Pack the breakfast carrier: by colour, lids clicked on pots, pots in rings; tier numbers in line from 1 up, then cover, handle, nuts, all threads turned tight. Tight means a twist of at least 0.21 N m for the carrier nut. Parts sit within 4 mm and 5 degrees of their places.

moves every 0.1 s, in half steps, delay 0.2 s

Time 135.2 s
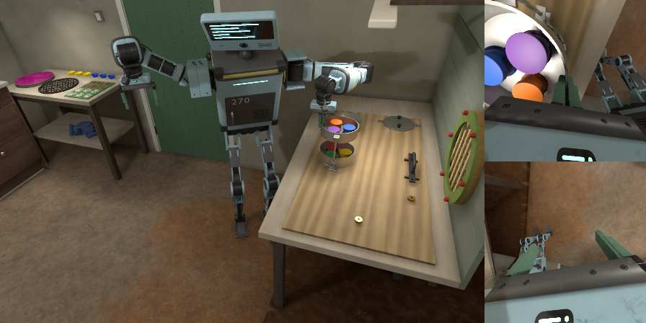C536 R388638552500600500401500487110e366603624 L581698589500600503408499538003e640651637

hold
L502500499499498496500
L502506499
L502510499
L502510499
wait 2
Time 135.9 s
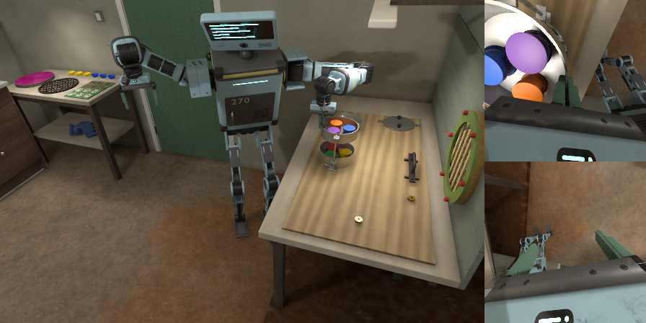C536 R388638552500600500401500487110e366603624 L581699589501600502407500538003e640652638

hold
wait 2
L500496500504500499500
L500492500
L500488500
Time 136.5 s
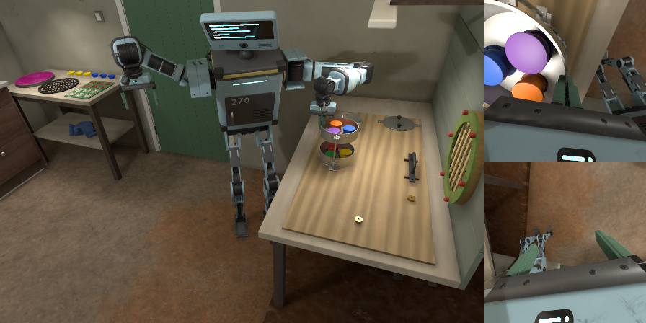C536 R388639552500600500401500487110e366603624 L581699589501600502407500538003e640652637

L500486500501500498500
L500488500
hold
hold
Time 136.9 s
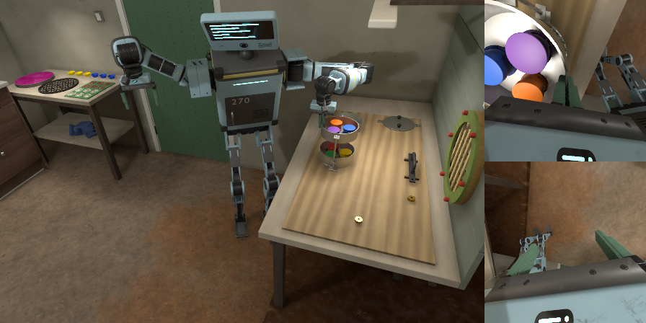C536 R388638552500600500401500487110e366603624 L581698589500600504407499538003e639651637

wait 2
L500500500
L500506500
L501510502
L501510502
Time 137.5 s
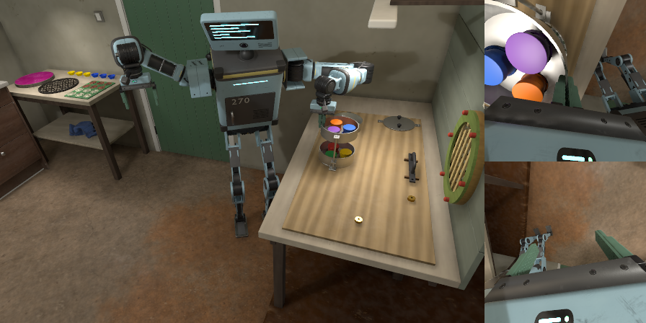C536 R388638552500600500401500487110e366603624 L581698589500600504407499538003e639651637

L500504500
hold
hold
hold
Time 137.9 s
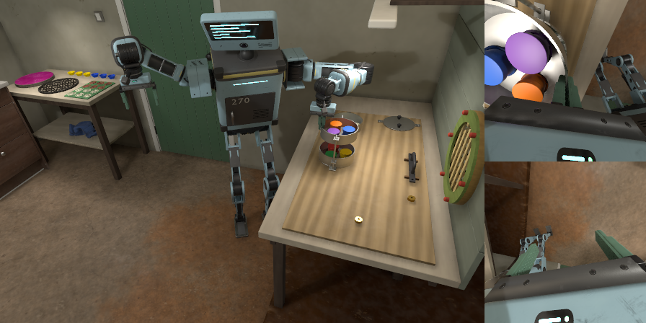C536 R388638552500600500401500487110e366603624 L581700589500600504407499538003e639652637

hold
L500506500
L500516500
L500534500
L502546499
L502552499
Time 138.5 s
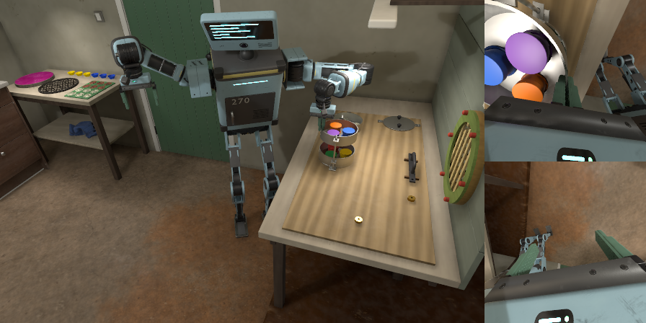C536 R388638552500600500401500487110e366603624 L581705589500600504408499538003e639653637

L502552499
L500542500
L500528500
L500518500
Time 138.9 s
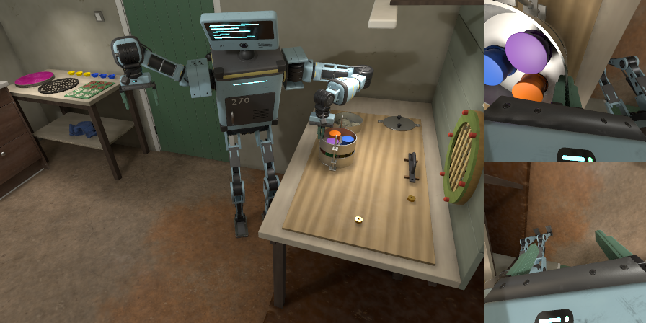C536 R388638552500600500401500487110e366603624 L581716589500600504408499538003e639657638

L502514499500498500519
hold
hold
hold
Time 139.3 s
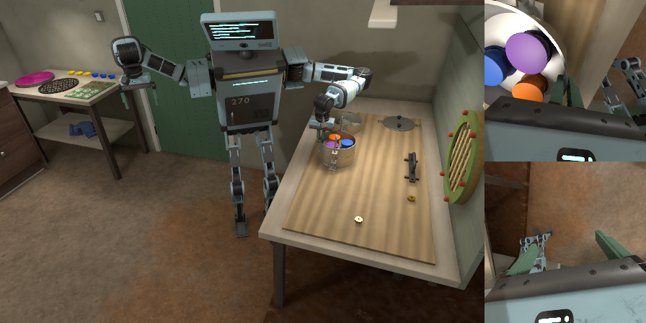C536 R387638552500600500401500487110e366603624 L581719589500600504407498537022e639658638

hold
L498488501
L500472500
L500448500
L504434501e502472501
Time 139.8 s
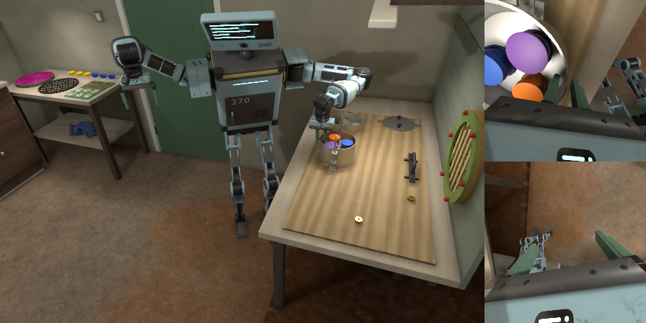C536 R388639552500600500401500487110e366603624 L581717589500600504407498537022e639657638

L514444505500490500500
L526462506500476500500
L554476509500452500500
L578484515500432500500
